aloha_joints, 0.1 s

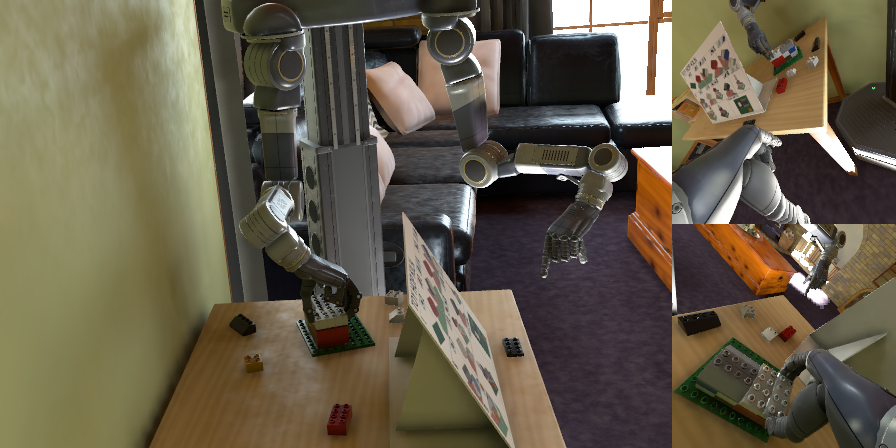R joints 73 4 -46 93 39 -104 -100, 340 -237 71, -1 0 -100, 18 98 0, 57, tips 15 10 125, 23 82 125, 6 83 125, -10 42 56, -22 42 51. L joints 55 16 -27 79 43 -104 -104, 379 292 65, 0 0 -100, -15 99 0, 71, tips 15 12 123, 15 -104 124, 6 -43 74, -10 -40 66, -21 -39 60. Torso joints 649. Base. Camera 1771 -788 777, -88 36 -32, 40 91 -8
[0.953, 0.282, -0.477, 1.372, 0.753, -1.816, -1.813, 0.74, 0.015, 0.012, 0.123, 0.015, -0.104, 0.124, 0.006, -0.043, 0.074, -0.010, -0.040, 0.066, -0.021, -0.039, 0.060, 1.270, 0.068, -0.805, 1.621, 0.687, -1.822, -1.740, 0.60, 0.015, 0.010, 0.125, 0.023, 0.082, 0.125, 0.006, 0.083, 0.125, -0.010, 0.042, 0.056, -0.022, 0.042, 0.051, 0.649, 0.000, 0.000, 0.000]

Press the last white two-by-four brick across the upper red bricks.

[0.953, 0.282, -0.477, 1.373, 0.753, -1.816, -1.812, 0.73, 0.015, 0.012, 0.123, 0.015, -0.105, 0.124, 0.006, -0.043, 0.074, -0.010, -0.040, 0.066, -0.021, -0.039, 0.060, 1.271, 0.065, -0.804, 1.615, 0.683, -1.817, -1.747, 0.45, 0.018, 0.046, 0.116, 0.023, 0.064, 0.123, 0.006, 0.065, 0.121, -0.010, 0.042, 0.056, -0.022, 0.042, 0.051, 0.649, 0.000, 0.000, 0.000]
